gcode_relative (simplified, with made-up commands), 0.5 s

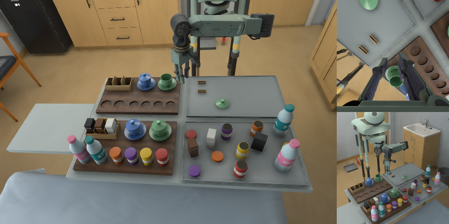R 673 -123 134, 0 -1 -100, 80 -60 0, 28. Base. Camera 1445 16 804, -63 -19 -76, -18 98 -10

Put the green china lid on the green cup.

G91 G1 X26.7 Y113.6 Z-9.7
